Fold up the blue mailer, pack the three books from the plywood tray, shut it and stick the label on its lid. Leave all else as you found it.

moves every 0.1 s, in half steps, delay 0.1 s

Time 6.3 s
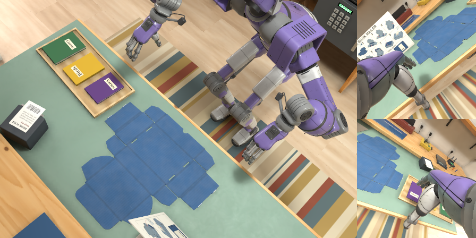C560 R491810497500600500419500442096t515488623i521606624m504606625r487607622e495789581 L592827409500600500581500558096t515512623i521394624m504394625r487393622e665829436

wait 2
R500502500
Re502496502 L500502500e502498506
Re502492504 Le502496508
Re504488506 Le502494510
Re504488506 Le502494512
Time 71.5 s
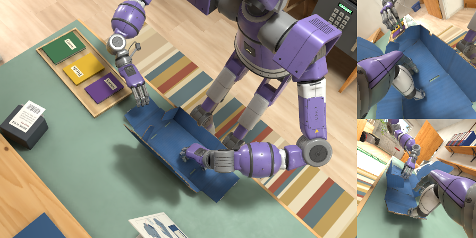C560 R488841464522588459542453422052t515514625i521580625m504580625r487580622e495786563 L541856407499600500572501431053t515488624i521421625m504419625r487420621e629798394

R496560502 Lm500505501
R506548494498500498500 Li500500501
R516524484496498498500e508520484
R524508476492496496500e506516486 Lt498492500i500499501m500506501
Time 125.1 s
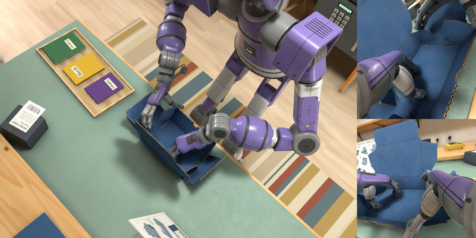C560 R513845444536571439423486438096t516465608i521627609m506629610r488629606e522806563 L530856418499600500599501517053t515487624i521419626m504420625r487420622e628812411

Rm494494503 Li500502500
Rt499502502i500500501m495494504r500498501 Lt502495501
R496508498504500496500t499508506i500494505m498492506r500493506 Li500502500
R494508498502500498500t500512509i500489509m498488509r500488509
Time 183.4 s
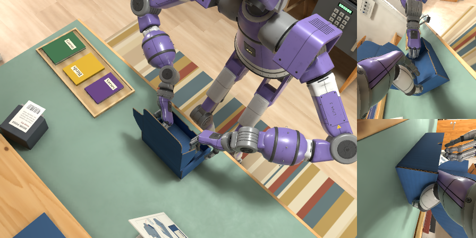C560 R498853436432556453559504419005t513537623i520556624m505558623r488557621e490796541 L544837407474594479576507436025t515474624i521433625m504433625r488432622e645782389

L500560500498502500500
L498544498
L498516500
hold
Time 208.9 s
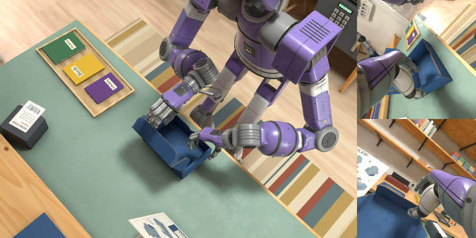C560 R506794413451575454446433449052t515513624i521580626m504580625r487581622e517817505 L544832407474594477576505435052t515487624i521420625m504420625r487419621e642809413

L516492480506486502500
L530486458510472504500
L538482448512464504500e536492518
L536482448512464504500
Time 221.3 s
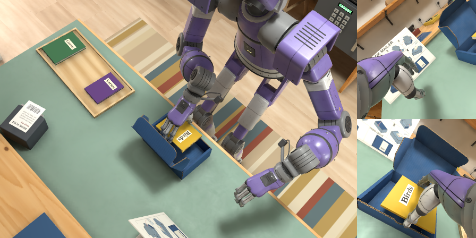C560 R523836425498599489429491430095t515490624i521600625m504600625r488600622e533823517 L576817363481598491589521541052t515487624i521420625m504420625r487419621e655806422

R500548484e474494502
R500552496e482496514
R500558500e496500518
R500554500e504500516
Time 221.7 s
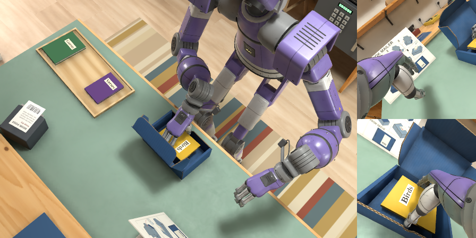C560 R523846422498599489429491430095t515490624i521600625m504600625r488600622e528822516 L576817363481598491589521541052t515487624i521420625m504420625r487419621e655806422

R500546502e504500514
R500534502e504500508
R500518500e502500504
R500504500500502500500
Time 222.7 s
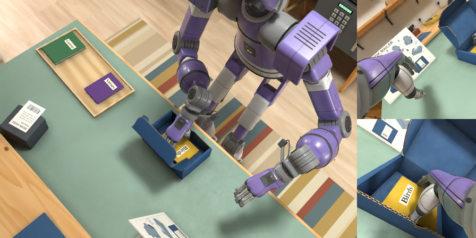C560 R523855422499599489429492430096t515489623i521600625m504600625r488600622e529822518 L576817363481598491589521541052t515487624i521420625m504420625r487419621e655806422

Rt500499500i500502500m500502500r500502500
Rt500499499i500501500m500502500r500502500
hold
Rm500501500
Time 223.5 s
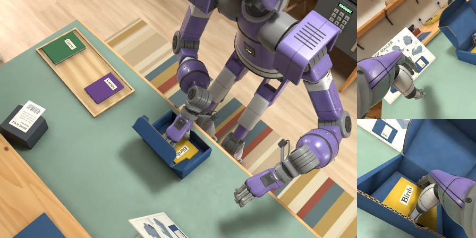C560 R523855422499599489429491431096t515487622i521603625m504604625r488603622e529822519 L576817363481598491589521541052t515487624i521420625m504420625r487419621e655806422

R500496500t500496497
R500476500
R500450500
R500436500m500502499
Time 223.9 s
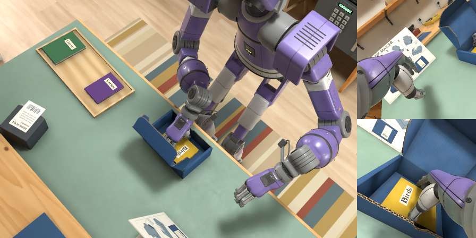C560 R523854422498599489429491431096t515486620i521603625m504603626r488603622e529822518 L576817363481598491589521541052t515487624i521420625m504420625r487419621e655806422

R500436500e490498480
R500438506m500503499
R502442516t500499500i500501500m500501500r500501500
R502450540t500504504i500503500m500502501r500503500
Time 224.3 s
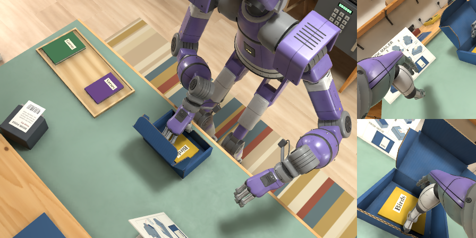C560 R523840423498599489429491431096t515483619i521603625m504604625r488603622e528822515 L576817363481598491589521541052t515487624i521420625m504420625r487419621e655806422

R502460562
R502476550
Rt500502501
hold
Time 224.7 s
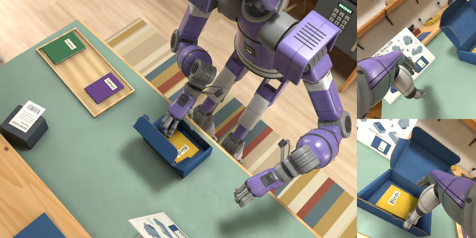C560 R524832432499599488429491430096t515487623i521604625m504607626r488606622e528822520 L576817363481598491589521541052t515487624i521420625m504420625r487419621e655806422

Rm500499500
Re490498498
Re456488496
Re424476490
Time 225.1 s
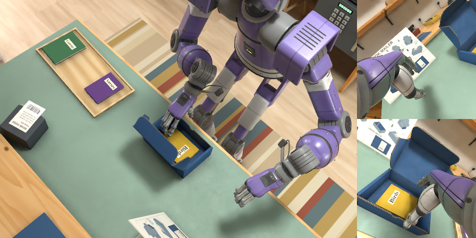C560 R524832433499599489429491430096t515488623i521604625m504606626r488606622e527822520 L576817363481598491589521541052t515487624i521420625m504420625r487419621e655806422

Re410466484
Re410460480
Re418456476
Re422452474
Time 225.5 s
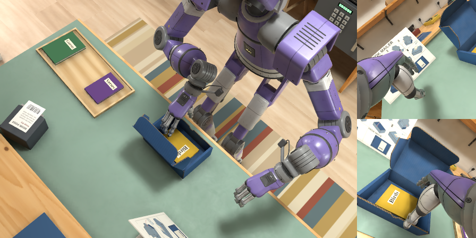C560 R524832433498599489429491431096t515488623i521604625m504606626r488606622e510815517 L576817363481598491589521541052t515487624i521420625m504420625r487419621e655806422

Re428448470
Re432444468
Re438440466
Re446438464
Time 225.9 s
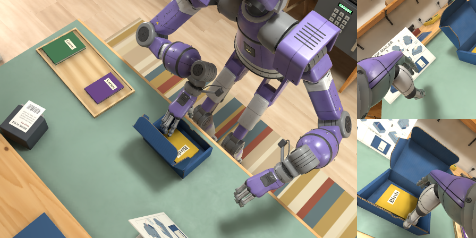C560 R524832433498599489429491431096t515488623i521604625m504606626r488606622e494804511 L576817363481598491589521541052t515487624i521420625m504420625r487419621e655806422

Re450436462
Re456434460
Re460430456
Re468428454
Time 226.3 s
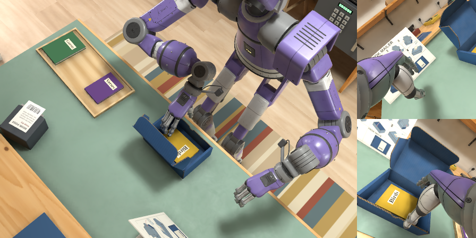C560 R524832433498599489428491431096t515488623i521604625m504606626r488606622e484791503 L576817363481598491589521541052t515487624i521420625m504420625r487419621e655806422

Re474426452
Re480424452
R496490500t500496498i500505498m500504498r500504498e482416454
R474454502500504500500t500493497i500507497m500506497r500506497e476410480
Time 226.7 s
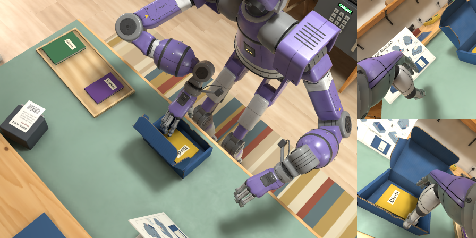C560 R524832433498599489429491431096t515488623i521604625m504606626r488606622e478776493 L576817363481598491589521541052t515487624i521420625m504420625r487419621e655806422

R454418504502510500500t500494497i500507496e470418512
R444400506502514498500i500506497e470424534
R446400504500514498500i500505497e474432542
R444396504500514500500i500505497e478428544
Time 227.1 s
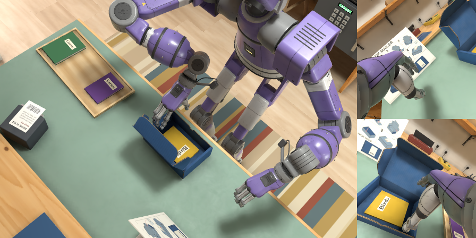C560 R516818433498599489424492435096t515482620i521608623m504611623r487612619e472758494 L576817363481598491589521541052t515487624i521420625m504420625r487419621e655806422

R444398504502512500500
R444402504502512500500
R442400504500512500500
R444400504500514500500e496444542
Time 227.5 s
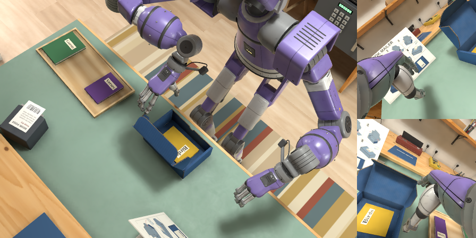C560 R504796434498599489419492443096t515482620i521608623m504612623r487612619e469744504 L576817363481598491589521541052t515487624i521420625m504420625r487419621e655806422

R444412510500516500500
R438458532500520500500
R432508556500526498500
R428536572500530498500
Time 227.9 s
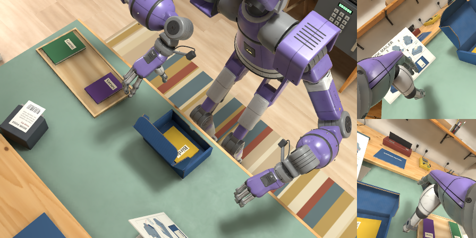C560 R492779438497599489412492453096t515482620i521608623m504612623r488612619e468736514 L576817363481598491589521541052t515487624i521420625m504420625r487419621e655806422

R430544576500532500500
R428546578500532500500
R430544576500532500500
R430546576502532498500
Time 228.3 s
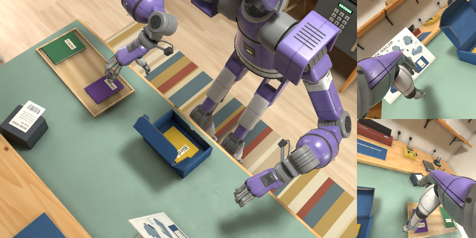C560 R476788454496599490404493474096t515482620i521608623m504612623r488612619e469743533 L576817363481598491589521541052t515487624i521420625m504420625r487419621e655806422

R428546576502532498500
R428546576500532500500e526512568
R428546576500532500500e526506562
R428546576500532500500e526506558
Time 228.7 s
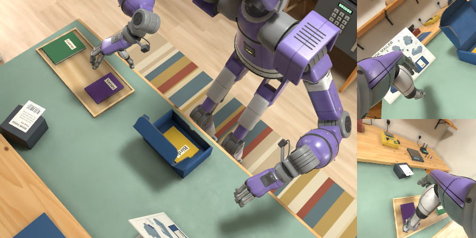C560 R461797470495600491400495497096t515482620i521608623m504612623r488612619e473747549 L576817363481598491589521541052t515487624i521420625m504420625r487419621e655806422

R430544574500530500500e524506548
R430544576500532500500
R430544576500532498500
R428544576500532498500
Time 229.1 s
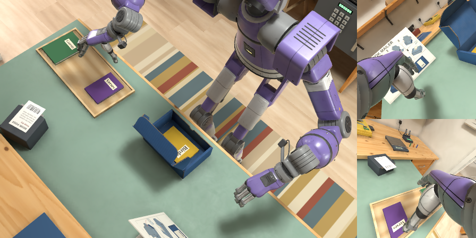C560 R446807487494600493402496520096t515482620i521608623m504612623r488612619e479748560 L576817363481598491589521541052t515487624i521420625m504420625r487419621e655806422

R428544576500532500500
R428546578500532500500
R428546578500532500500
R430544576500532500500
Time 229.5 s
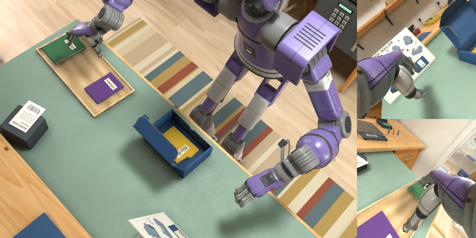C560 R431817503494600494410497543096t515482620i521608623m504612623r488612619e482749564 L576817363481598491589521541052t515487624i521420625m504420625r487419621e655806422

R430544574500532500500
R430544574500532500500
R428544574502532500500
R428544576502532500500e480510466
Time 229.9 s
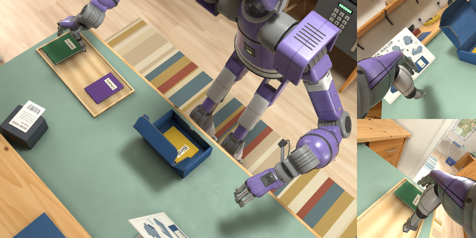C560 R416827520494600495422498563096t515482620i521608623m504612623r488612619e481751563 L576817363481598491589521541052t515487624i521420625m504420625r487419621e655806422

R434542568500528500500
R460522538500516500500
hold
hold
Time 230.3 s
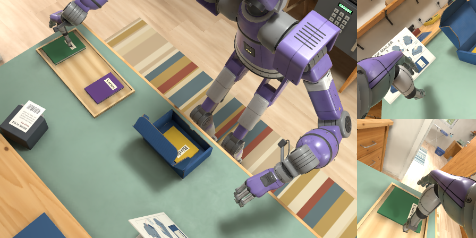C560 R403835533494600497435499576096t515482620i521608623m504612623r488612619e477753556 L576817363481598491589521541052t515487624i521420625m504420625r487419621e655806422

hold
R500500500
R500502500
Re504512504
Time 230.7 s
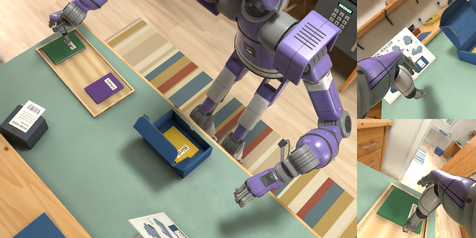C560 R403835533494600497435498576096t515482620i521608623m504612623r488612619e477753556 L576817363481598491589521541052t515487624i521420625m504420625r487419621e655806422

Re506518506
Re508522508
hold
Re506518506
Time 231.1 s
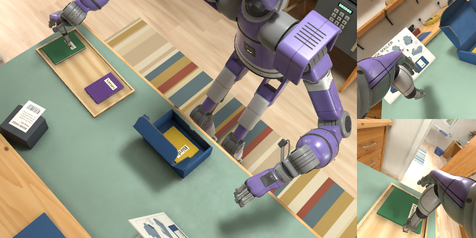C560 R404835533494600497435498576096t515482620i521608623m504612623r488612619e478757557 L576817363481598491589521541052t515487624i521420625m504420625r487419621e655805422

hold
Re508520506
Re510524506
Re508524504
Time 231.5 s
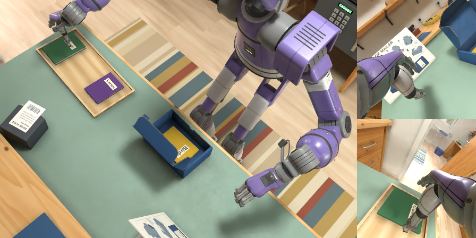C560 R403835533494600497435498576096t515482620i521608623m504612623r488612619e479760558 L576817363481598491589521541052t515487624i521420625m504420625r487419621e655806422

Re510524504
Re508526502
Re510526502
Re510530500
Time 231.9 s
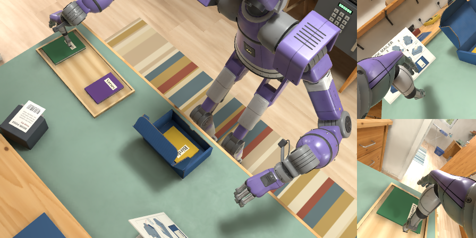C560 R403835533494600497435498576096t515482620i521608623m504612623r488612619e481765559 L576817363481598491589521541052t515487624i521420625m504420625r487419621e655806422

Re512536498
Re514540498
Re514542494
Re516544490
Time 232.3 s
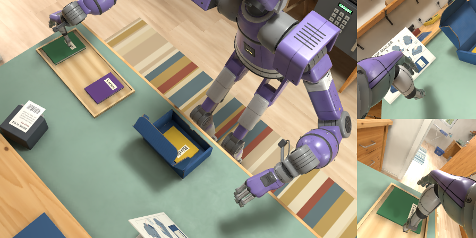C560 R403835533494600497435498576096t515482620i521608623m504612623r488612619e484773559 L576817363481598491589521541052t515487624i521420625m504420625r487419621e655806422

Re516544488
hold
hold
hold
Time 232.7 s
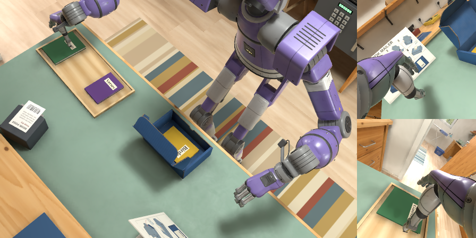C560 R403835533494600497435498576096t515482620i521608623m504612623r488612619e486780557 L576817363481598491589521541052t515487624i521420625m504420625r487419621e655806422

R500500500
hold
R500510500
R500542500
R500572500
R500578500
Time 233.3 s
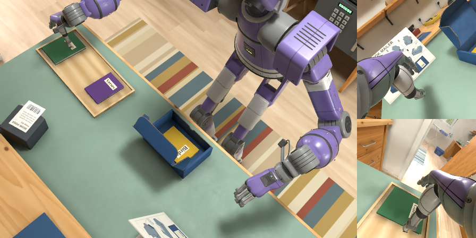C560 R403838533494600497435498576096t515482620i521608623m504612623r488612619e487782556 L576817363481598491589521541052t515487624i521420625m504420625r487419621e655806422

R500564500
R500548500
R502532498
R510516492
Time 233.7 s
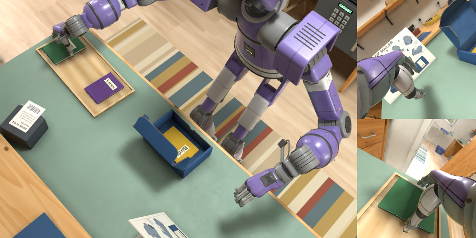C560 R403852533494600497435498576096t515482620i521608623m504612623r488612619e488788551 L576817363481598491589521541052t515487624i521420625m504420625r487419621e655806422

R516506484
R518506480i500505497
R514506482i500506496
R506504492i500506496
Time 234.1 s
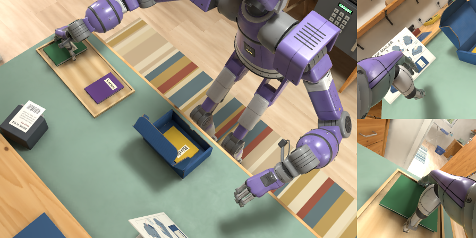C560 R406854531493600497435498576096t515482620i521610622m504612622r488612619e489790551 L576817363481598491589521541052t515487624i521420625m504420625r487419621e655806422

R500502502i500505496
R498506504i501505496
R498506502i500502498
R498504500i500501499
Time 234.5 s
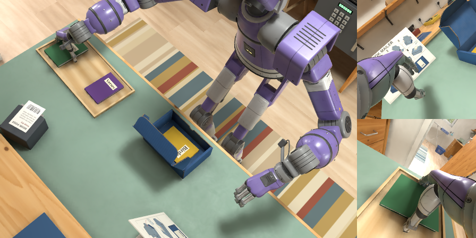C560 R406855530494600497435498576096t515482620i521612621m504612623r488612619e489790550 L576817363481598491589521541052t515487624i521420625m504420625r487419621e655806422

hold
Ri500503498
hold
Rt500505502i500495502m500496502r500496502
Rt500506503m500494503r500495503
